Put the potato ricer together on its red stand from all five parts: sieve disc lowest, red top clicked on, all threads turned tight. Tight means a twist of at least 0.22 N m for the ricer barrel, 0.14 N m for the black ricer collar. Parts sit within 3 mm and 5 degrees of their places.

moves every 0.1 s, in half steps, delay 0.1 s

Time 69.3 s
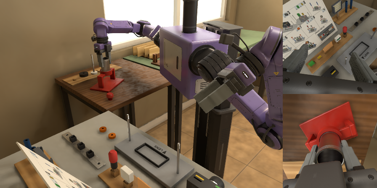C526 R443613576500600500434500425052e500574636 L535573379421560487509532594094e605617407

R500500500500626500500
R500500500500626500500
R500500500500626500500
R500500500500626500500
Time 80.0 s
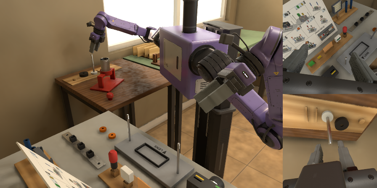C526 R419604620461590518458500409037e512586640 L535573379421560487509532594094e605617407

R498506500500500500500
R494512502
R486526505
R481536508
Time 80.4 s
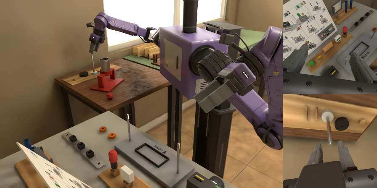C526 R419606620461590518458500409037e513586640 L535573379421560487509532594094e605617407

R477548510
R475552510
R477550510
R481542508
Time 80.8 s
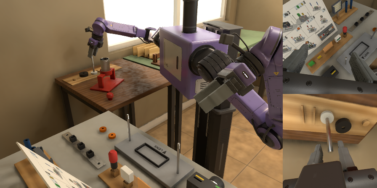C526 R414615622461590518458500409037e512586639 L535573379421560487509532594094e605617407

R488530507
R492518503
hold
R498502500
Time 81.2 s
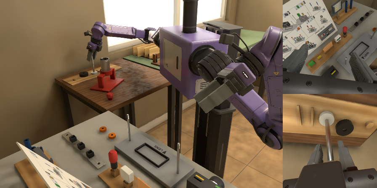C526 R412619622461590518458500409037e511586639 L535573379421560487509532594094e605617407

hold
R500500500502500500472
hold
hold
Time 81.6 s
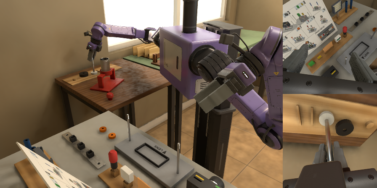C526 R412619622461590518458501409011e511586639 L535573379421560487509532594094e605617407

hold
hold
R500500500500500500497
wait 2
R500492500
R502482500
R502458496500498500500
R505438492500494500500
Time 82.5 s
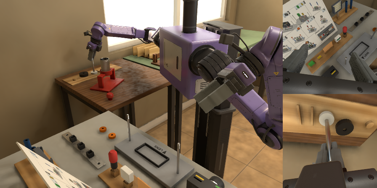C526 R412618622461590519458501409011e511586639 L534573379421560487509532594094e605617407

R509410483500490500500
R514396477500488500500
R519386466500486500500
R525386458500486498500
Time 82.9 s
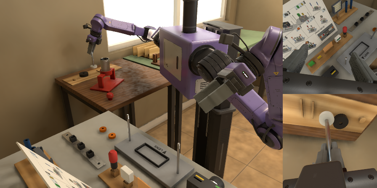C526 R414602620460590516463501407011e508582639 L534573379421560487509532594094e605617407

R530390448500484498500
R537396437500484500500
R544408426500484500500
R550418418500484500500
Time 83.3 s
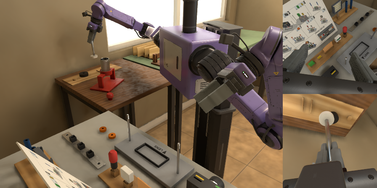C526 R419584610459590512472501404011e505577638 L534573379421560487509532594094e605617407

R555432409500484498500
R557446403500484500500
R560466399500484500500
R562484399498484500500
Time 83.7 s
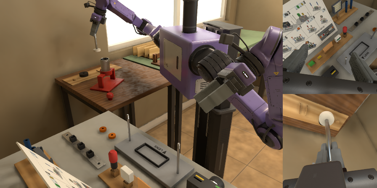C526 R427573597458590509480501402011e502572637 L535573379421560487509532594094e605617407

R557504409498486500500
R548516422500488500500
R534522443500490500500
R521520462
